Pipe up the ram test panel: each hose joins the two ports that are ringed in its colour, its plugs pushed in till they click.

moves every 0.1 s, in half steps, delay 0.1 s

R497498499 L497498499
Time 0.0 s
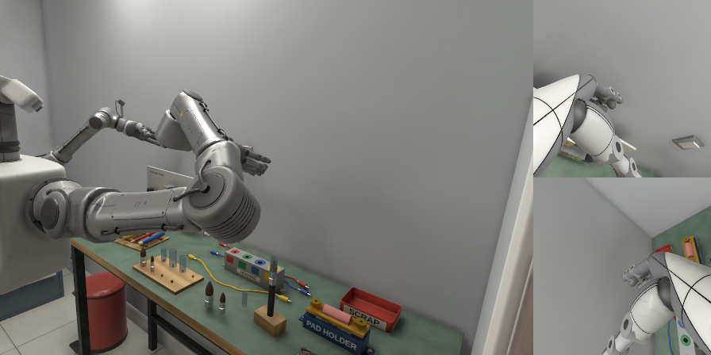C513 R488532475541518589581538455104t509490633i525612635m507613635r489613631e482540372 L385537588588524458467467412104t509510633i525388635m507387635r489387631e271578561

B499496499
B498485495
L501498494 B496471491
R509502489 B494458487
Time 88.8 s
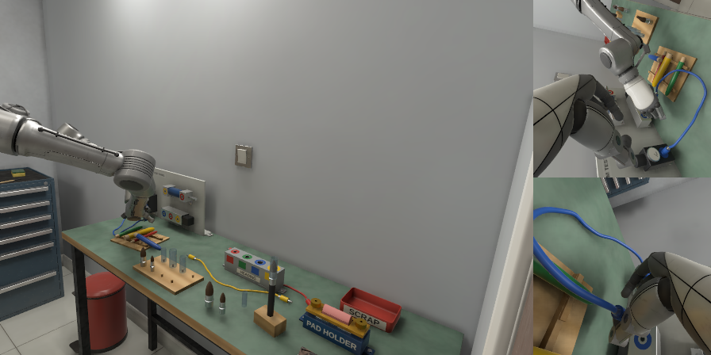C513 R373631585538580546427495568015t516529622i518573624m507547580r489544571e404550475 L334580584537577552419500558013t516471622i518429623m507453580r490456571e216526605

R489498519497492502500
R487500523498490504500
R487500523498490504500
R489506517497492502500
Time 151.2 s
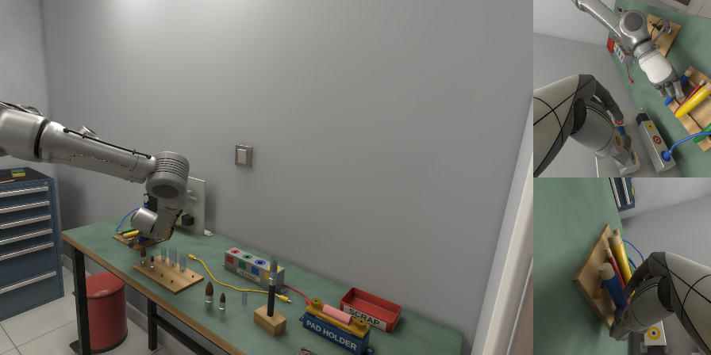C513 R391635548527575560423479560005t517535622i519565623m507548568r489547560e436547449 L364580561537577552419500558013t516471622i518429623m507453580r490456571e246526583

hold
Rt500499500
Ri500501500
Rt500497500i500503500
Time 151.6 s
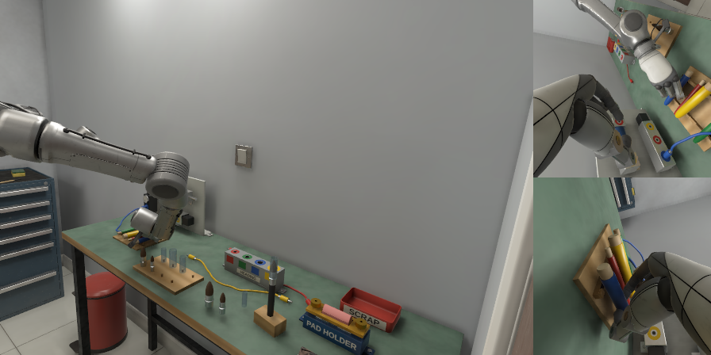C513 R391635548527575560423479560008t517533622i518566624m507548568r489547560e436547449 L364580561537577552419500558013t516471622i518429623m507453580r490456571e246526583

hold
Rm500499502r500499502
Rt500500501i499501500m500499506r500498505
Rt500501500m500500506r500499506
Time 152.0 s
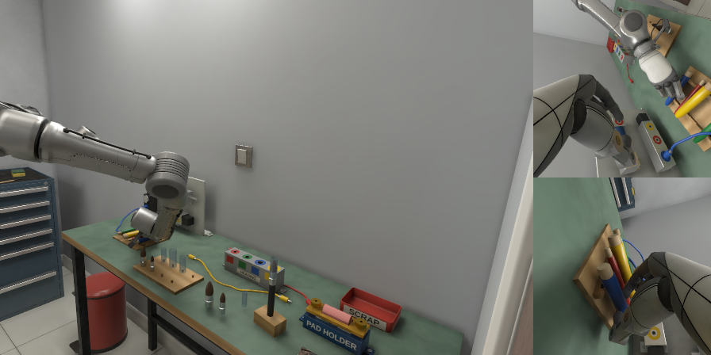C513 R391635548527575560423479560012t516531622i518569624m507548569r489546561e436547449 L364580561537577552419500558013t516471622i518429623m507453580r490456571e246526583

Rm500500507r500499506
Rm500500506r500499505
Rm500499504r500498504
Rm500500502r500499503
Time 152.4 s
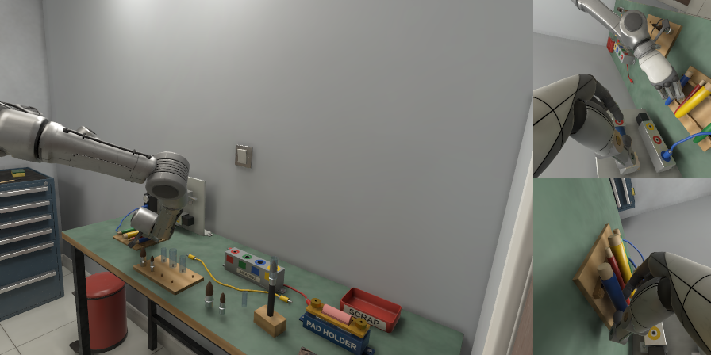C513 R391635548527575560423479560011t517532622i518570624m507547578r489544569e436547449 L364580561537577552419500558013t516471622i518429623m507453580r490456571e246526583

Rm500500502
hold
R496498498
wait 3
R498490497e500492507
R498482497
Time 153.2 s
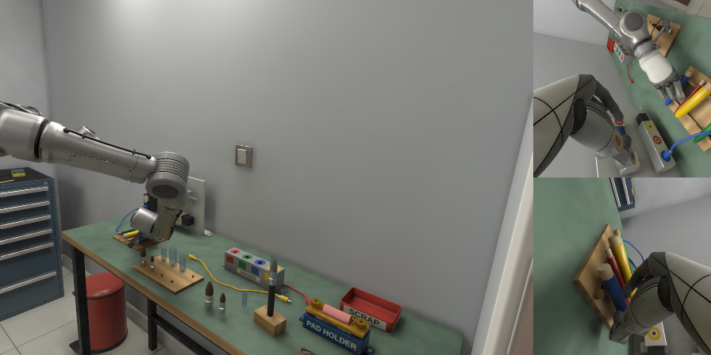C513 R391635548527575560423479560011t517532622i518570624m507547580r489544571e436547449 L364580561537577552419500558013t516471622i518429623m507453580r490456571e246526583

R501468497
R502452496t500498500i500502500
R506432491e516444495
R509418489500502500500e517428493 L499498498500498500500
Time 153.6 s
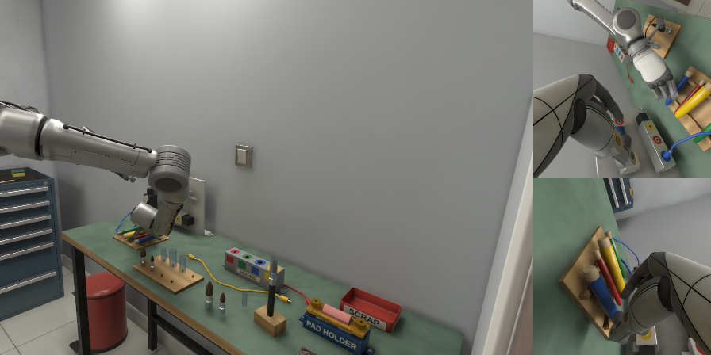C513 R391629547527575560423479560011t517531622i518570624m507547580r489544571e438541449 L364580561537577552419500558013t516471622i518429623m507453580r490456571e246526583

R513412487501508497500e513414501 L494498502500492500500
R517416482499516496500e507404507 L490498507502484499500
R519428478496526493500 L486498512502476499500
R522440476493534490500 L482498517502470499500
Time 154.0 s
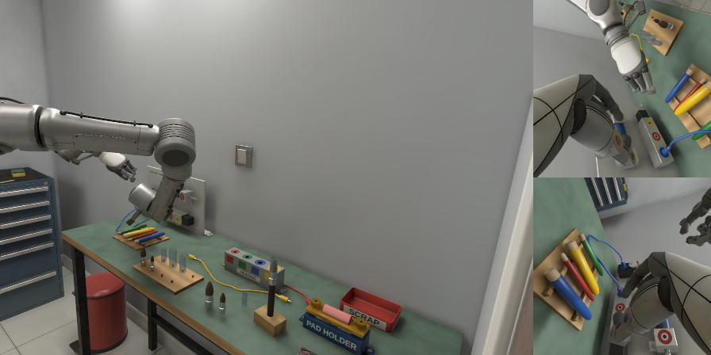C513 R394611544531575559426480565013t516530622i518572624m507547580r489544571e441522449 L363580562534577554415500553013t516471622i518429623m507453580r490456571e246528583

R524446475494536487500e491438516 L482498519503466501500
R526448473494538487500e499464498 L482498519503464501500
R526448473495538489500e497472499 L485498517503464501500
R526448473495538489500e495476503 L485498517503464501500
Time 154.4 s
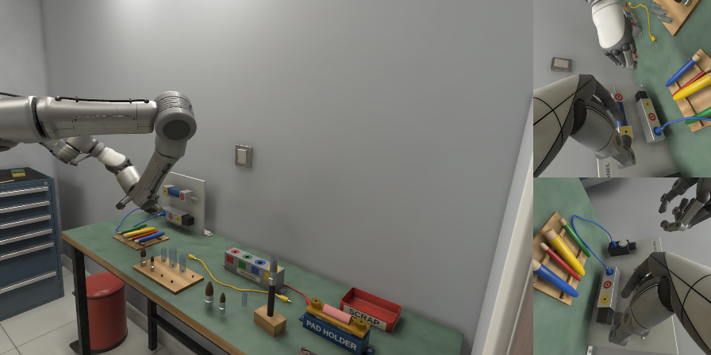C513 R400599539550574544444488582013t516530622i518572624m507547580r489544571e440508450 L359580567520576562405500532013t516471622i518429623m507453580r490456571e247532583

R525446476494538487500e496478505 L483498518503464501500
R525446476494538487500e492472513 L482498519502464499500
R523448477495536489500e484462523 L482496519504466499500
R522452478495534489500e482464524 L483498518503468501500
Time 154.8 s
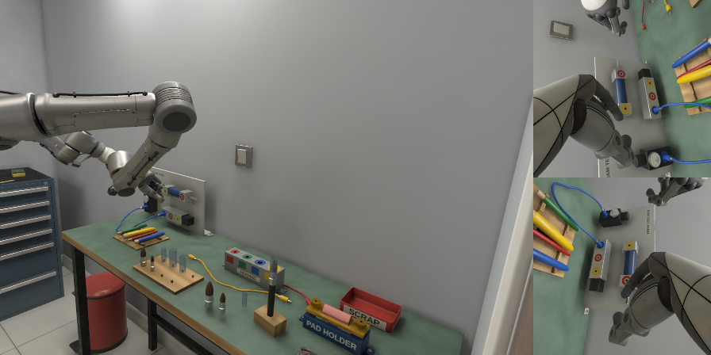C513 R407588533565571525468496595013t516530622i518572624m507547580r489544571e439502451 L355580572504575565400500505013t516471622i518429623m507453580r490456571e251535583

R516462485496528491500e486474522 L487498513503474501500
R509474489498518494500e490484514 L493498507503484501500
R504486495499510496500 L495498503503492501500
hold
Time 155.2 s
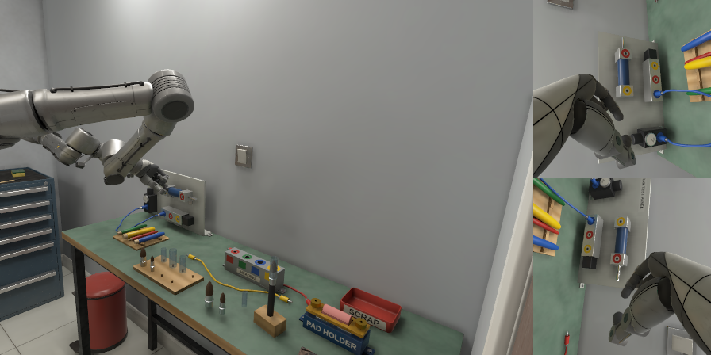C513 R411580529573568510487500599013t516530622i518572624m507547580r489544571e436495453 L352580575491574566401500487013t516470622i518429623m507453580r490456571e255537582

L499498498500500500500
hold
hold
hold
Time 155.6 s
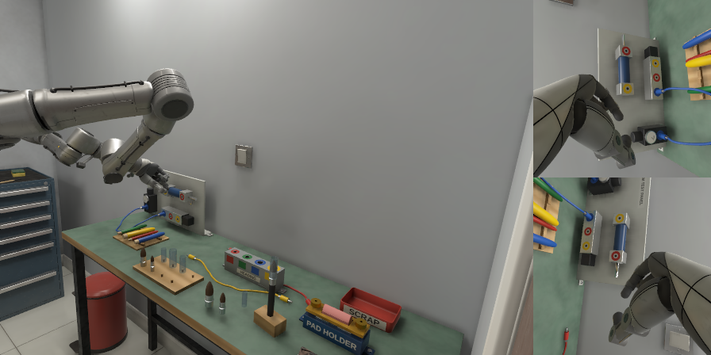C513 R412579529574567508489500599013t516530622i518572624m507547580r489544571e436495454 L351580575490574566401500486013t516470622i518429623m507453580r490456571e255537582

hold
R501500497
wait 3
R486512507499494503500t500498500i500502500
R472528516501486504500
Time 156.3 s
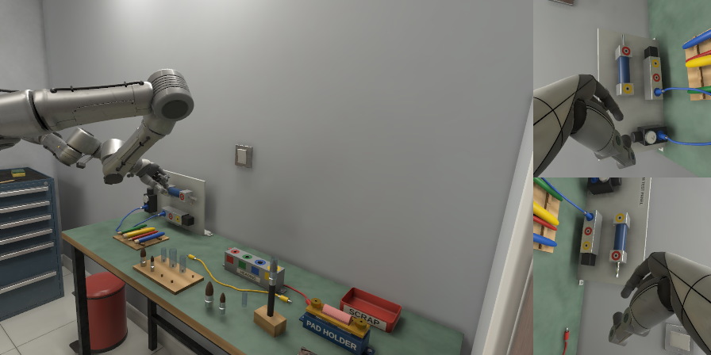C513 R412580529574567508489500599013t516530622i518572624m507547580r489544571e436495454 L351580575491574566401500486013t516470622i518429623m507453580r490456571e255537582

R457548529500476507500
R445562536499468510500e498548526
R440570540501464512500e494554528
R438572541501464512500e491556530
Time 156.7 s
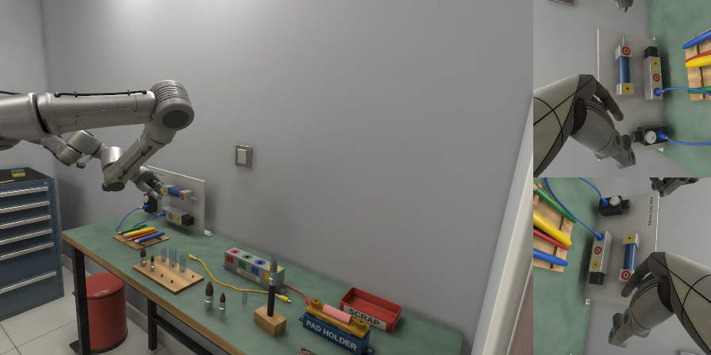C513 R403589535568570519473500596016t516528622i518574624m507547580r489544571e435503459 L351580575490574566401500486013t516470622i518429623m507453580r490456571e255537582

R437572542501464512500
R437572542501464512500
R439572543501464512500
R443570540501464512500e486570519
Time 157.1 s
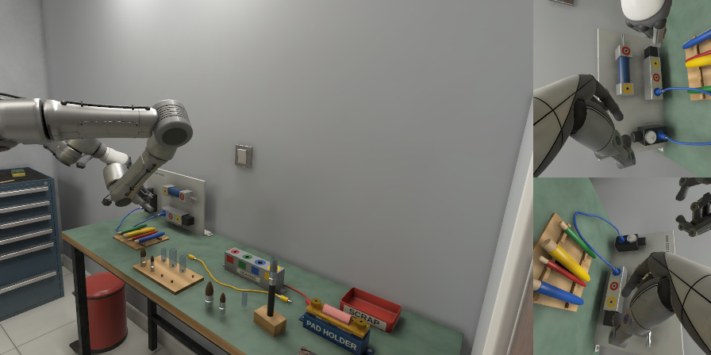C513 R389605545556575535450497586016t516528622i518574624m507547580r489544571e433516465 L351580575491574566401500486013t516470622i518429623m507453580r490456571e255537582

R450570533501466509500e488572511
R459570522500470507500e491572501
R474566512501476504500e492568496
R486556504502482503500 L499498496
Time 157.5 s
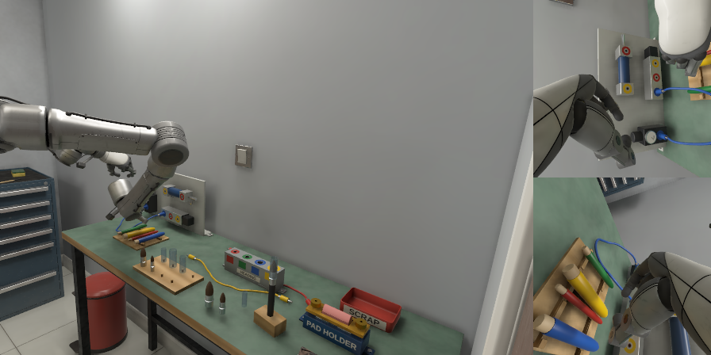C513 R378621553542578546431494572016t516528622i518574624m507547580r489544571e430530468 L351580576491574566401500486013t516470622i518429623m507453580r490456571e255537582

R493542500501490502500
R496530501
R492514506
R487506506
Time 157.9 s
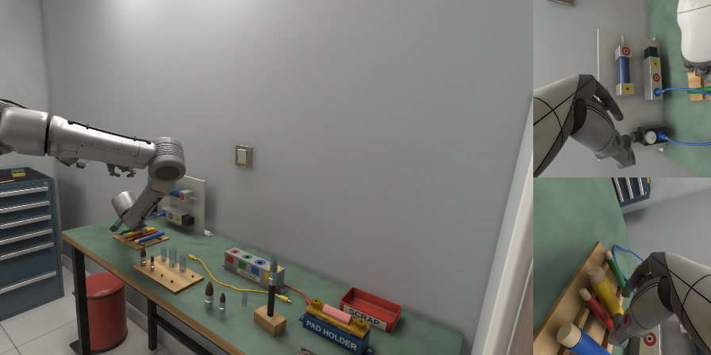C513 R376631554537579550425493566016t516528622i518574624m507547580r489544571e429540467 L351580575491574566401500486013t516470622i518429623m507453580r490456571e255537582

R485500510
R482498512
R480498513
R482496509e488498518
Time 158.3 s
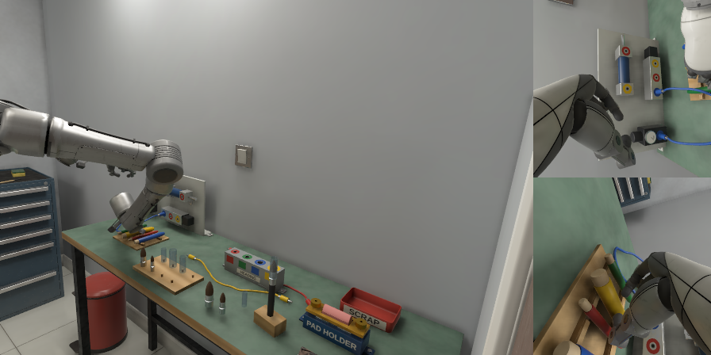C513 R373632557537579550425493566016t516528622i518574624m507547580r489544571e427542469 L351580575491574566401500486013t516470622i518429623m507453580r490456571e255537582

R489486505e493490514
R497472499t500502500i500498500e501474509
R508456490500504500500i500497499
R521440484501510497500t501507499i501493498m500500497r500500498
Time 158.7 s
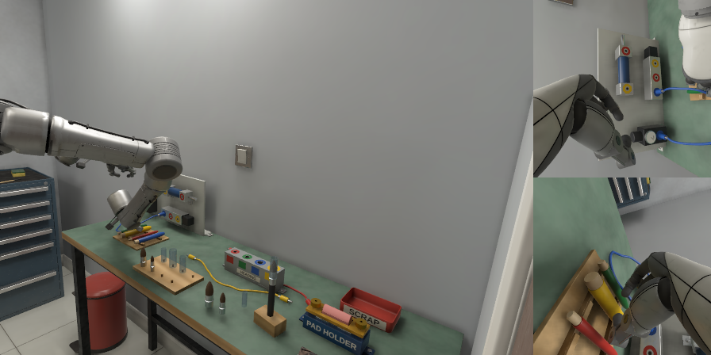C513 R371630558537579550425493566016t516528622i518573624m507547580r489544571e425539472 L351580575491574566401500486013t516470622i518429623m507453580r490456571e255537582

R538432470501520494500t500501500i500499500m499500500r500500501
R553430457500530493500m500500501r500500501e518428488
R562428452501534490500i499503501r500500501
R564426452501536490500
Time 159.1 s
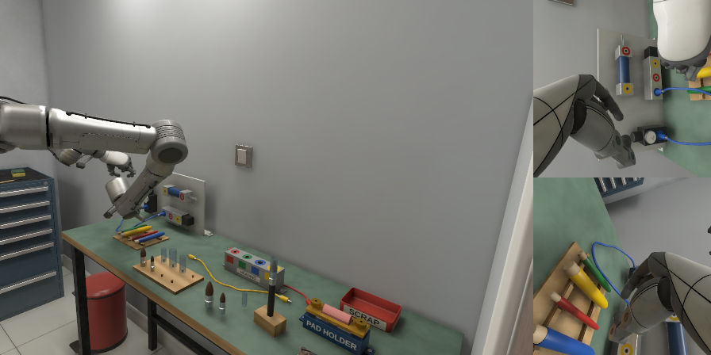C513 R378616553545577545435495576011t517531622i518571623m506547580r489543571e430525470 L351580575491574566401500486013t516470622i518429623m507453580r490456571e255537582

R563426454501536490500t500499500e515438476
R562428452501536490500e512434478
R563428454501534490500
R564428452499536488500
